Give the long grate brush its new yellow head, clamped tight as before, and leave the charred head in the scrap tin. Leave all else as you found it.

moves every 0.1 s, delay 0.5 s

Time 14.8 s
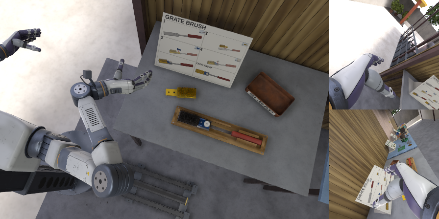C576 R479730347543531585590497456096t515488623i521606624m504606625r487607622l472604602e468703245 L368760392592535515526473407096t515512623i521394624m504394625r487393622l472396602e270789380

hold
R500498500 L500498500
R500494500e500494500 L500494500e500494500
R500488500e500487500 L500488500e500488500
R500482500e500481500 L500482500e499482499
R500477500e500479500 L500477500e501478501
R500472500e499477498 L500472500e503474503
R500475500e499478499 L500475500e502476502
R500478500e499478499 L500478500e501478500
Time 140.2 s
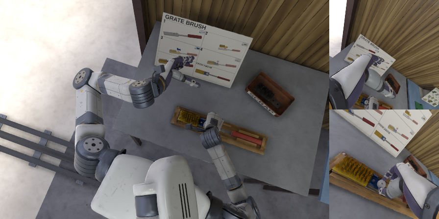C576 R559815311499600500546500589012t514528624i515566625m507546562r490543556l478542551e588782214 L531715336594535503514473405096t515512623i521394624m504394625r487393622l472396602e432744336

Rt503515496
hold
hold
hold
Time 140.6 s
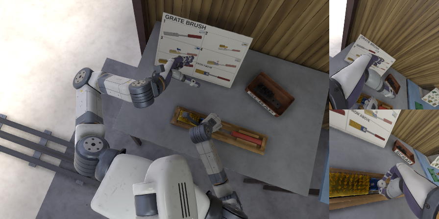C576 R559815311500600500573500568012t514528624i515566625m507546562r490543556l478542551e573788219 L531715337594535503514473405096t515512623i521394624m504394625r487393622l472396602e432744336

R499499500
hold
hold
Rt501507498i501493498
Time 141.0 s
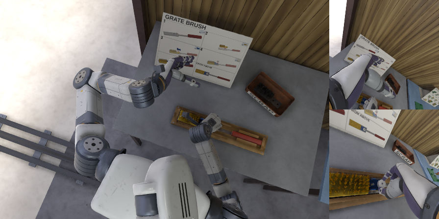C576 R559815310500600500573500568012t515528624i515566625m507546562r490543556l478542551e573788219 L531715336594535503514473405096t515512623i521394624m504394625r487393622l472396602e432744336

Rt500499500i500499500
Rt500498500i500502500
R499498500500498500500t500496500i500504500
R500496500500488500500t500494500i500505500m500499503r500499502l500499501
R501494500500474500500m500498507r500497503l501498505
R501494500500459500500i500501500m500498507r500498506l500499504e550482487
R501496499500448500500t501499500m500499507r500499504l501498504e563472489
R501498499500442501500t501500500m500500505l501499504
R500499500500441501500m500500502r500500502l501500504
R501499500500442501500m499501502r500500502
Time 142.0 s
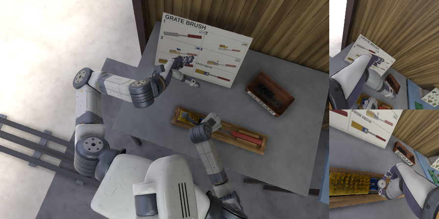C576 R558814311500600500569500572019t514524624i515571626m507545563r490543556l478541551e575787219 L531715336594535503514473405096t515512623i521394624m504394625r487393622l472396602e432744336

R501499500500444501500r500500502l500500502
R501499501500445501500r500500502
R500499501500446501500r500500502e528460538
R501499501499446501500r500500502e518466543
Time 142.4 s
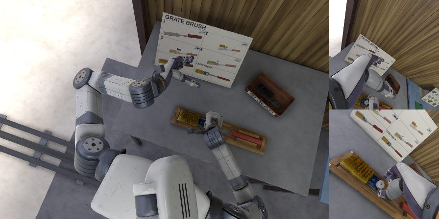C576 R558812310501600500509500600021t515521624i515572626m507543572r490540562l479539556e597777215 L531715336594535503514473405096t515512623i521394624m504394625r487393622l472396602e432744336

R503499501499446501500
R500500501499444502500
R499500500499442501500
R499499500500441500500
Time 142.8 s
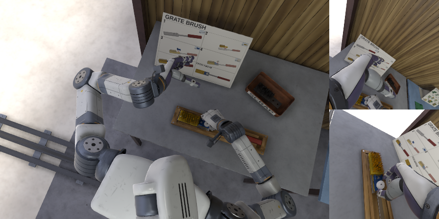C576 R558812310502600500435501576022t515521624i515572626m506544574r490540564l479539560e615761222 L531715336594535503514473405096t515512623i521394624m504394625r487393622l472396602e432744336

R500499501500441500500
R500499501499440500500e474488549
R500500500498441500500
R500501500499448499500
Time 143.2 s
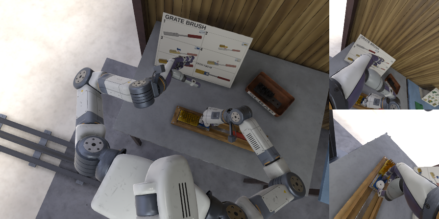C576 R559812310501600500400501510022t515521624i515572626m506544574r490540566l479539560e618752239 L531715336594535503514473405096t515512623i521394624m504394625r487393622l472396602e432744336

R500504500499457499500
R500505500499472499500
R500505500
R501505500500497500500
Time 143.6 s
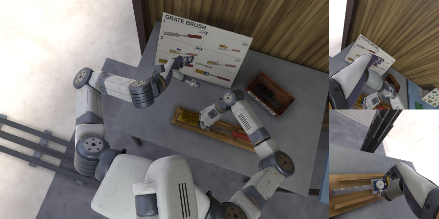C576 R559812311500600501426501433022t515521624i515572626m506544574r490540566l479539560e609750258 L531715336594535503514473405096t515512623i521394624m504394625r487393622l472396602e432744336

hold
hold
hold
Rt500505500i500494500
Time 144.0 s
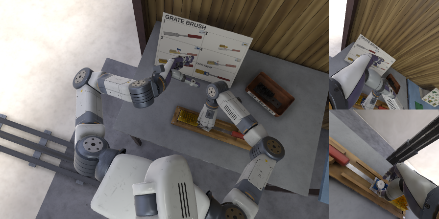C576 R559813311500600500476500403022t515521624i515572626m506544574r490540566l479539560e601747269 L531715336594535503514473405096t515512623i521394624m504394625r487393622l472396602e432744336

hold
Rt500505500i500493500
R500500500500502500500t500504500i500493500
R500500500500513500500t500502500i500496499
R500500500500526500500t500507498i501491497m500500499r500500498l500500498e511503488
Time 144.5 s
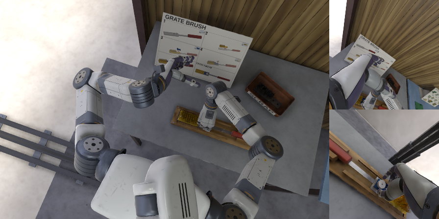C576 R559815311500600500479500402022t515521624i515572626m506544574r490540566l479539560e600747269 L531715336594535503514473405096t515512623i521394624m504394625r487393622l472396602e432744336

R501500500500541500500t501512497i502487496m500500497r500500497l501500497
R501500500500551500500t502511497i502490497r500500497
R501500500500558500500i502490497m500500497r500500497l501501497
R501500500500559500500t503511497i501488496m500500497r500500497e526508454
